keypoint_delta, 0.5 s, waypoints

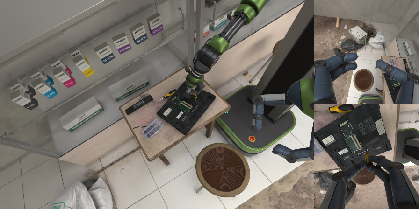R 56 792 479, 3 100 3, 87 -4 49, 0, tips 0 -8 144, 12 13 146, -12 5 146. L 148 373 96, -65 64 -40, -52 -1 85, 38, tips 0 28 129, 12 -27 130, -12 -27 130. Camera 1608, -16 87 46, 98 18 0

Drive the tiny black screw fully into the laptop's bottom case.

R501504499t500508497i500487494m500498499 L500500500502500496498500504t500500500i500500500m500500500
